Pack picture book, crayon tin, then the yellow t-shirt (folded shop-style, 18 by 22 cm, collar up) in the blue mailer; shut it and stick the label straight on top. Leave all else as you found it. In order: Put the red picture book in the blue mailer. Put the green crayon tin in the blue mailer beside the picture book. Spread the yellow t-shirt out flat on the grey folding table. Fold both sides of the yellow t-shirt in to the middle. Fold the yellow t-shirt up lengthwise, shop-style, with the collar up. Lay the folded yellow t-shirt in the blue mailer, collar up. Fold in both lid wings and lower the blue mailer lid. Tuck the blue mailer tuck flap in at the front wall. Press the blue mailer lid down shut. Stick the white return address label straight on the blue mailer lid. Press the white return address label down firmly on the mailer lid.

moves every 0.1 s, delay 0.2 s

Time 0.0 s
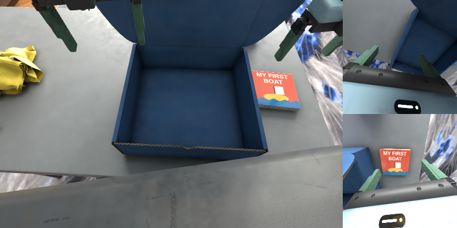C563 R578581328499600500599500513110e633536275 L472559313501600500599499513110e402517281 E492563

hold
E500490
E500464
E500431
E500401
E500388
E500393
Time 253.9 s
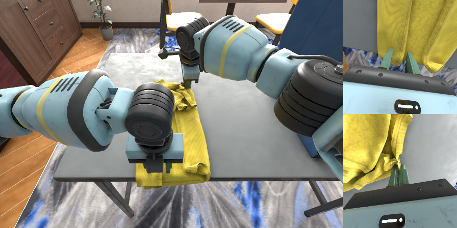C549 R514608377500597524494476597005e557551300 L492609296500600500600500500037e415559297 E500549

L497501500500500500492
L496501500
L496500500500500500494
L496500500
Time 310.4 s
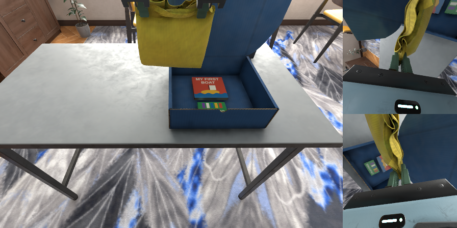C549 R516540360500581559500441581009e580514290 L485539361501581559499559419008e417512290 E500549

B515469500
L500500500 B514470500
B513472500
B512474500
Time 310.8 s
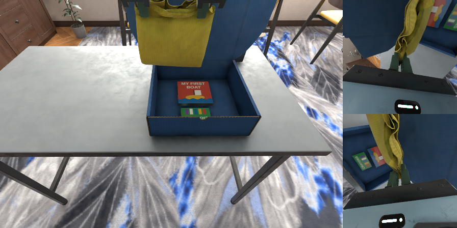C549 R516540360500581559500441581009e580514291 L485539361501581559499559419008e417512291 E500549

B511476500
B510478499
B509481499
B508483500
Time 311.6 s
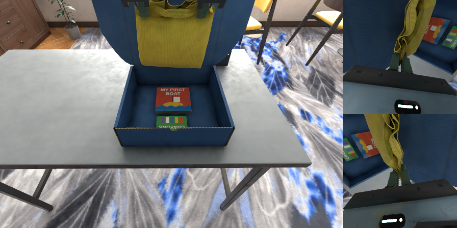C549 R516540360500581559500441581009e581514291 L485539361501581559499559419008e418512291 E500549

B502496500
hold
hold
hold
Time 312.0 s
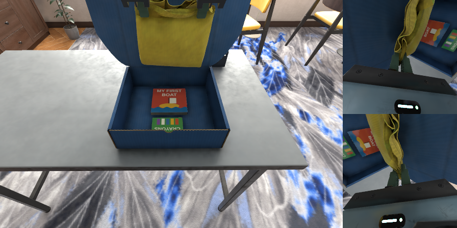C549 R516540360500581559500441581009e581514291 L485539361501581559499559419008e419512291 E500549

hold
hold
hold
hold
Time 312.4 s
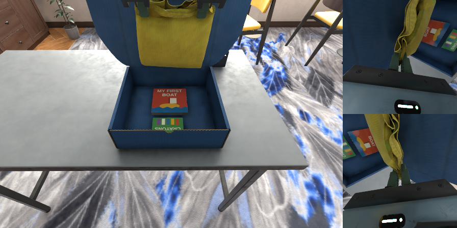C549 R517540360500581559500441581009e582514291 L485539361501581559499559419008e419512291 E500549

R499503502 L499503501
R499507503 L499508503
R499512505 L499513505
R498515507 L498515506
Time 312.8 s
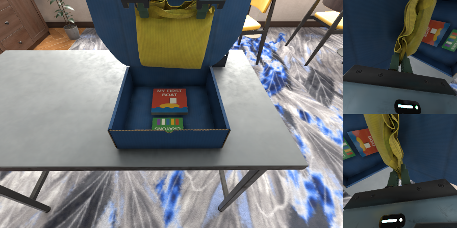C549 R516541361500581559500441581009e581514292 L485539361501581559499559419008e419513292 E500549

R498517507 L498516506
R498518506 L498518505
R498519505 L498519504500499500500
R498518505 L498519504
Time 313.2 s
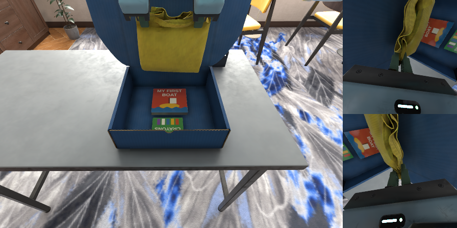C549 R516548364500581559500441581009e581518293 L484546364501581559499559419008e418516293 E500549

R499518504 L499519504
R499519503 L500519503
R500519502e502507501 L500520501e498506502
R500520501e503507501 L500520500
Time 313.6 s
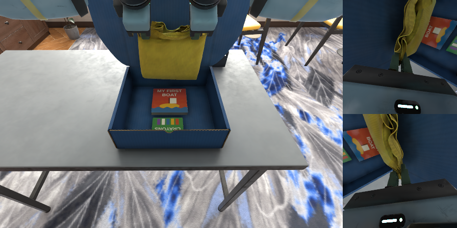C549 R515556365500581559500441581009e581522294 L483554366500581559500559419008e417520294 E500549

R500520500e503507501 L500519500
R500520500 L499520500
R500518500 L499518500
R500516498 L500516498
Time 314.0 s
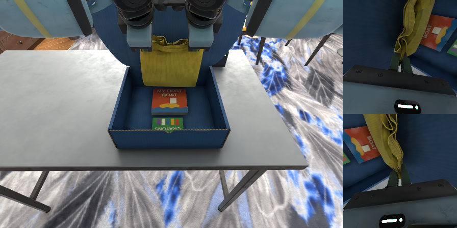C549 R515565366500581559500441581009e581525295 L483563366500581559500559419008e416524295 E500549

R500513492 L500514493
R501511487 L500512487
R501510482 L500510482
R500510480 L500510479
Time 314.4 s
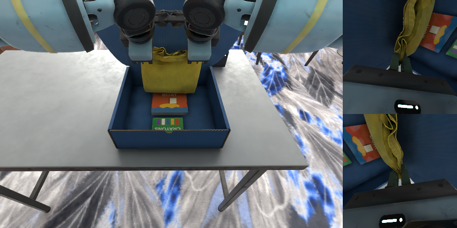C549 R515571364500581559500441581009e583529296 L483569365500581559500559419008e415527295 E500549

R500510481499500500500 L500510480498500500500e494499498
R500511483498500500500 L501511482
R500512484497500500500 L501512484497500500500
R501514484496500500500 L500514484496500500500
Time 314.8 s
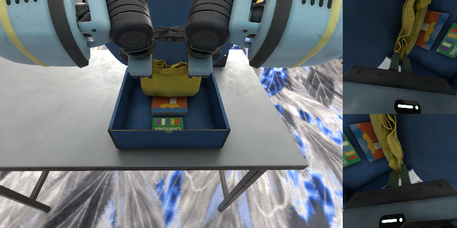C549 R515576355500581558500442581009e586530295 L483575356500581558500558419008e412528295 E500549

R501514484495500500500 L499513484496500500500
R500513485496500500500 L500513484496500500500
R499513485496500500500 L500514485495500500500
R500515485496500500500e502502500 L500515485495500500500
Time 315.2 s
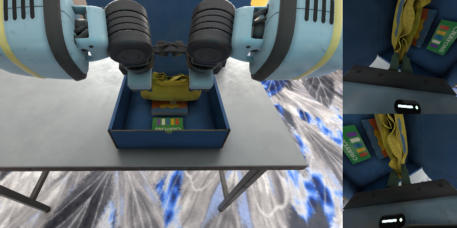C549 R515582349500584554500446584009e588533295 L483580349500584554500554416008e410530295 E500549

R500515486495500500500 L500515485495500500500
R500514487495500500500 L500515486495500500500
R500516486495500500500 L500515487495500500500
R501516487495500500500 L500516487495500500500e501503501
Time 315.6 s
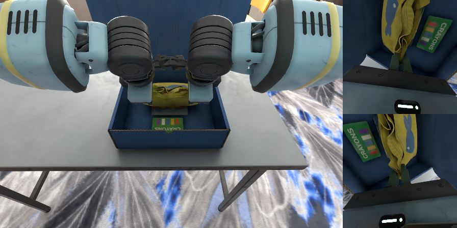C549 R515588342500587549500451587009e589534295 L483587342500587549500549413008e409532295 E500549

R501516488495500500500 L500517487495500500500
R500517488494500500500 L501516488495500500500
R500516490493500500500 L500516490493500500500
R500514493493500500500 L500514493493500500500
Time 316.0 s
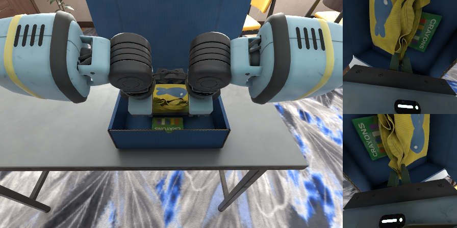C549 R515595337500590543500457590009e590537295 L483594337500591542500542409008e408534295 E500549

R500511495493500500500 L500511495494500500500
R499507496495500500500 L500508496495500500500
R500504498
L500501499
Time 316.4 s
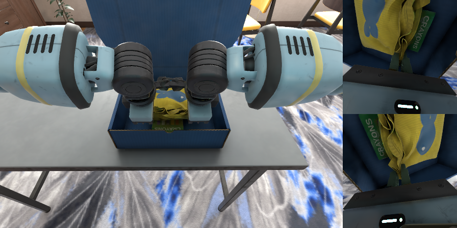C549 R515600334500594534500466594009e589541295 L483599334500594534500534406008e409538296 E500549

hold
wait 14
R500501499498500500500 L500501500498500500500
R500501499497500500500 L500502500497500500500
R500502499496500500500 L500502499497500500500
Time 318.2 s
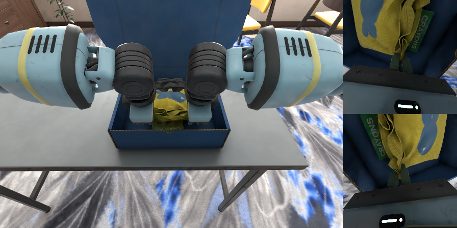C549 R515601333500594533500467594009e589541296 L483600333500594533500533406008e409538296 E500549

R499502499496500500500 L500502499496500500500
R499501499497500500500 L500501499496500500500
R500501499497500500509 L500501499497500500500
L500501499498500500500
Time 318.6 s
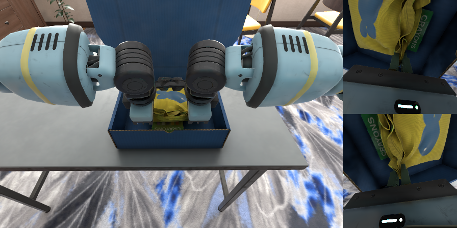C549 R515601333500596528500472596009e589542296 L483600333500596529500529404008e409539296 E500549

R500500500499500500511 L500501499499500500513
R500500500499500500500 L500500500499500500500
R500500499498500500511 L500500500498500500525
L500499499498500500500
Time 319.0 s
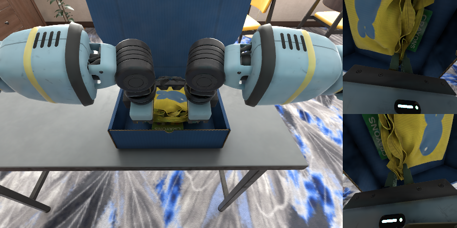C549 R515602333500597526500474597021e589542296 L483601333500597526500526403008e409539296 E500549

R500499500499500500506 L500499499498500500531
R500499500499500500500
R500499500499500500500 L500500500499500500500
R500499498498500500500 L500500498498500500500
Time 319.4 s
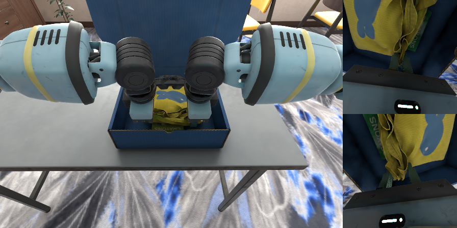C549 R515602332500597524500476597038e588542296 L483600333500597523500523403016e410539296 E500549

R500499495497500500500 L501499495497500500500
R500499492496499500500 L501498493496500500500
R500498490495499500500e499496500 L500498491495500500500
R500497489494500500500 L500497489495500500500
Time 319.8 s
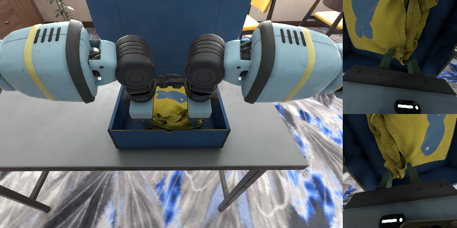C549 R515601332500598521500479598039e588542296 L483600332500598520500520402039e410540296 E500549

R500496489494500500500 L500496489495500500500
R500496490495500500500 L500496490495500500500
R500496492496500499500 L500496492495500500500
R500497494496500500500 L500497494496500500500
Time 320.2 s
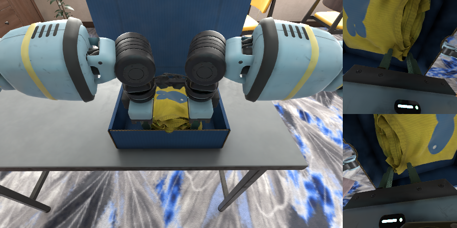C549 R515600327499599513500487599038e588541296 L483599327500599513500513401039e410539296 E500549

R500497496497500500500 L500497496497500500500
R500495498 L500494498
R500490499 L500490499
R500485500 L500485500
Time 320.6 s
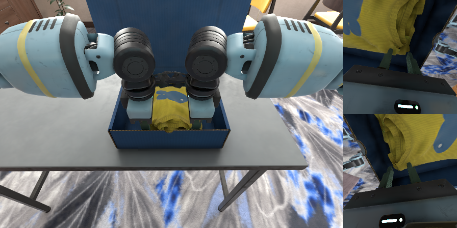C549 R515599324500600507500493600038e588541296 L483598324500600507500507400039e410539296 E500549

R500481500 L500481500e501488499
R500480500 L500481501e502486499
R500482500 L500482501
R500486501 L500486501
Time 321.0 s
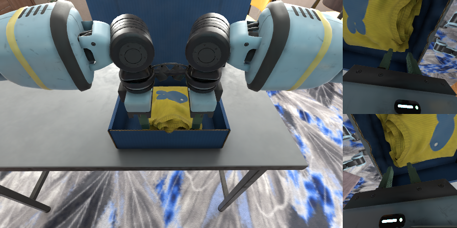C549 R515592324500600507500493600038e588538296 L483591324500600507500507400039e410536296 E500549

R501490501 L499490500
R505490501499501500500 L494491501500499500500
R511489503499503500500 L488489503499497500500
R518485505499504500500e512491494 L481485504498495500500e495497498
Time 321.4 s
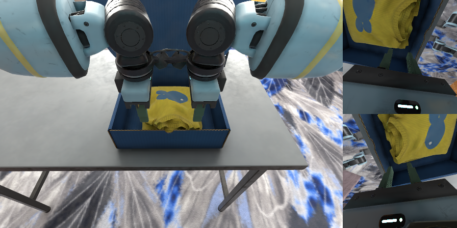C549 R515586324500600507500493600038e588535295 L483585324500600507500507400039e410532295 E500549

R522480505498505500500e515488492 L476481505498495500500e484492492
R525477506497506500500 L473479506498494499500e482489490
R527476506497507500500 L471477507497493500500
R525478506498506501500 L473479506497494500500
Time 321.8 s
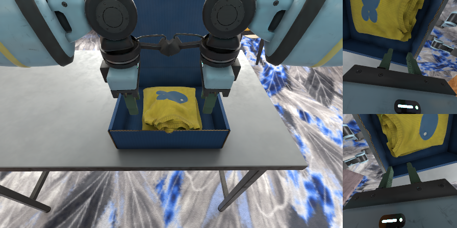C549 R522580326500600505505495600038e592532293 L476579326500600505506505400039e405530293 E500549

R522481506498505500500 L477483505498495500500
R516485504498504500500 L483486504499496500500
R511490503499503500500 L488490502499497500500
R506495502 L494495501
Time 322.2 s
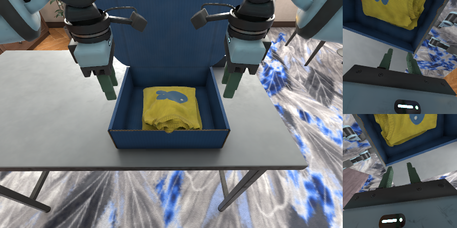C549 R532571329499600502514498599038e598528290 L465571328500600501514501401039e398527289 E500549

L498499501
R500500500
hold
B501500500
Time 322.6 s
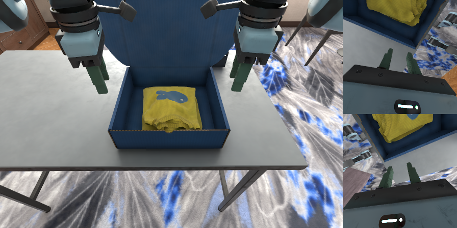C549 R536567330500600500517500599038e600527289 L461567329500600500518500402039e397526288 E500549

B509501500
B523502500
B538502501
B549503501
B553503501
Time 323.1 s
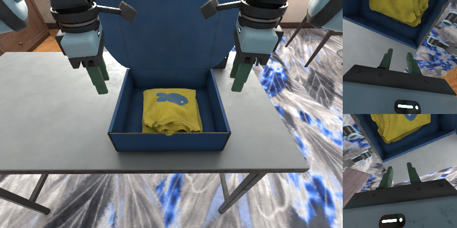C548 R536567330500600501517499599038e600528290 L461567330500600501518501402039e397527289 E500549

B550503501
B540503501
B526502500
hold
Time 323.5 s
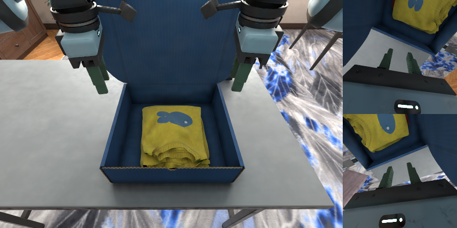C549 R536567329500600500517500599038e600527288 L461568329500600500518500402039e397526287 E500549

hold
hold
hold
hold
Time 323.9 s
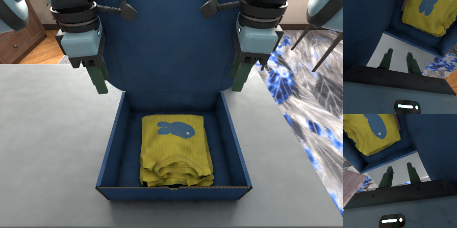C549 R536567330500600500517500599038e600527289 L461567329500600500518500402039e397526288 E500549

hold
hold
hold
R500498500 L500498500
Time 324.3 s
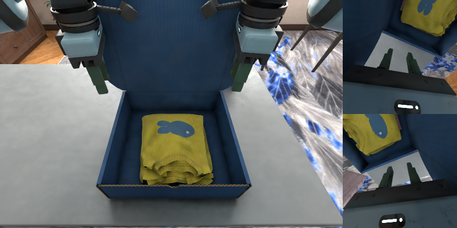C549 R536567330500600500517500599038e600527289 L461567329500600500518500402039e397526288 E500549

R500493500e498506503 L500493500e501506503
R500486500e497506504 L500486500e503506504
R500481500501500500500e496501503 L500481500501500500500e503502503
R500476500e495496502 L500476499e505497503
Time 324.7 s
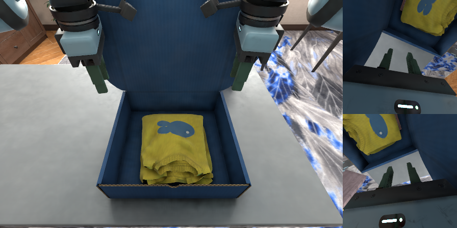C549 R536567330500600500517500599038e600529289 L461567329500600500518500402039e397528289 E500549

R500476500e495491501 L501475500e505493502
R500483500e496491500 L500483500e504492502
R500484500e496491500 L500484500e503490500
R500482500e497488499 L500483500e503488500
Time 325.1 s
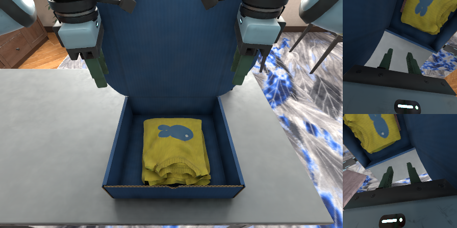C549 R536564332500600501517499599038e598535292 L461564331500600501517501402039e399534292 E500549

R500483500e497488499 L500482500e504488500
R500480500e496487499 L500480500e504487499
R500478500e496484498 L500478500e504485499
R500477500e496483498 L500477500501500500500e504484498
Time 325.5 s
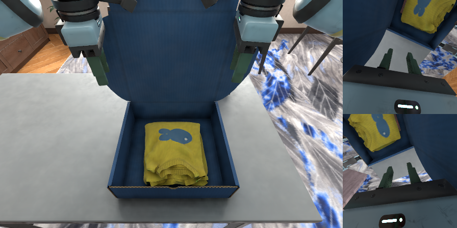C549 R536564334500600501517499599038e596538294 L461564334500600501518501402039e400537294 E500549

R500478500e496483497 L500478500e504483498
R500478500501500500500e496482497 L500478500e504482497
R500479499e496483496 L500479500e505483497
R500479499500500500500e495483496 L500479500e506483496
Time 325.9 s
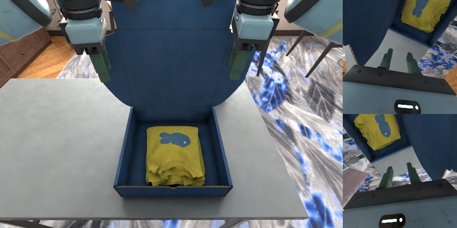C549 R536565338500600501517499599038e594541297 L461565337500600502518502402039e402541297 E500549

R500480500e494483495 L500480500e506484496
R500485501e494485494 L500485500e507487495
R500491501499500500500e495488494 L500492500499500500500e506490494
R500499501e497495496 L500499501
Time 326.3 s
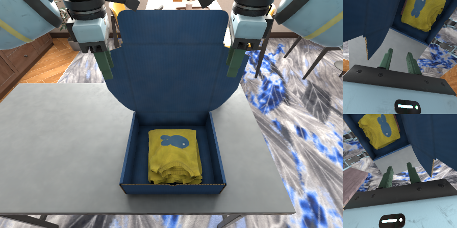C549 R536567342500600502517498599038e592544300 L461567342500600502517502402039e404544299 E500549

R500504501499500500500 L500503501499500500500
hold
L500497500
hold
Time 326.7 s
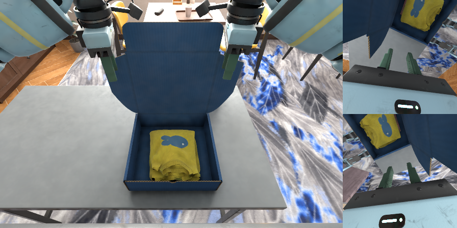C549 R536573347500600500517500599038e591549303 L461573347500600500517500402039e405549303 E500549

hold
E500510
R500499500 E500529
E500546
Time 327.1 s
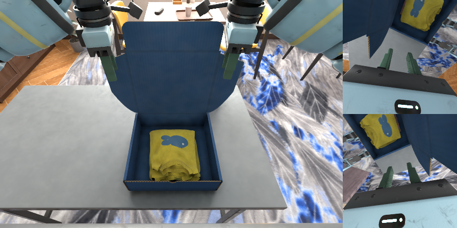C549 R536572347500600500517500599038e591549303 L461572347500600500517500402039e406549303 E500549

E500546
hold
hold
hold
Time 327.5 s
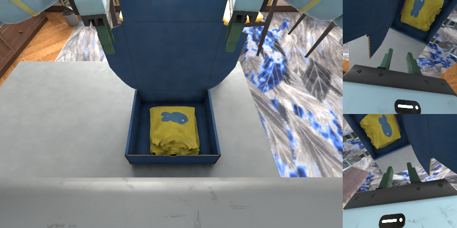C557 R536570348500600500517500599038e591546304 L461570348500600500517500402039e405547304 E500557

hold
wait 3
E500493
E500472
E500445
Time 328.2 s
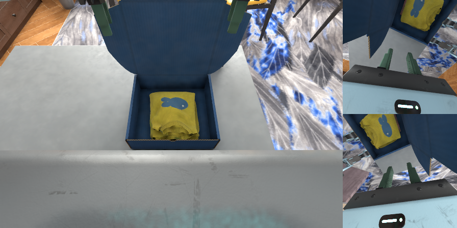C560 R536569349500600501517500599038e591546305 L461569349500600500517500402039e405546304 E500560

E500428
L500500500 E500433
hold
hold
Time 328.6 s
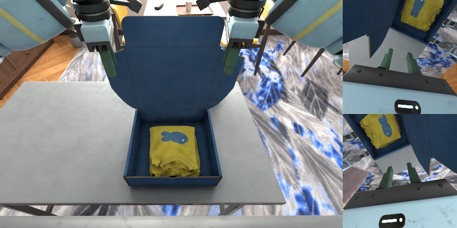C548 R536572347500600501517500599038e591549303 L461572347500600500517500402039e405549303 E500548

hold
hold
hold
hold
hold
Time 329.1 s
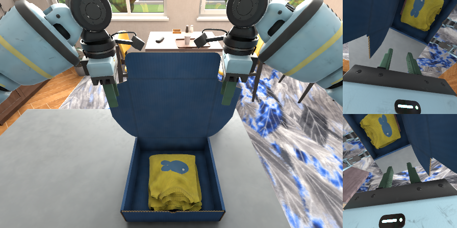C541 R536574346500600501517500599038e591551302 L461574346500600500517500402039e405551302 E500541

R506499500500499502500e508495497 L496498501500501498500
R512498501499497504500e517492493 L492496502500503496500e490497496
R518496503499495507500e522491491 L489495503499506494500e485493494
R521497505499493509500e524493489 L488495505499507492500e483492492
R521496507499492510500e522493489 L486495508499508490500e483492491
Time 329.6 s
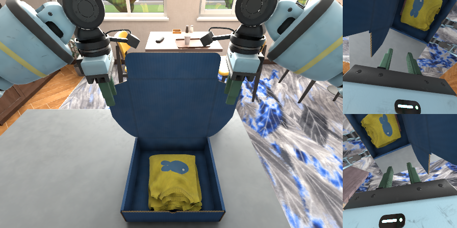C541 R540573346495600500514501599038e594549301 L459573347504600500514499401039e403551301 E500541

R519497510499492511500e518495490 L485496510499508489500e484493491
R516499512500494512500e514501492 L486499513500506488500e486496492
R514500515500497513500 L488499515500503487500e490501494
R512501518500499513500 L489501518500501487500
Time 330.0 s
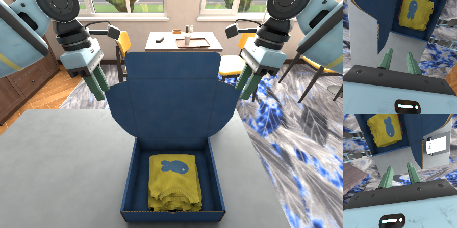C541 R548572350480598497502503600038e603546296 L453571350519598497502497400039e396547297 E500541

R508502521500500513500 L491503521500500487500
R503503523500501510500 L495503523500499490500
R499504522500501507500 L499504522500499494500
R498504518 L502504519501500497500
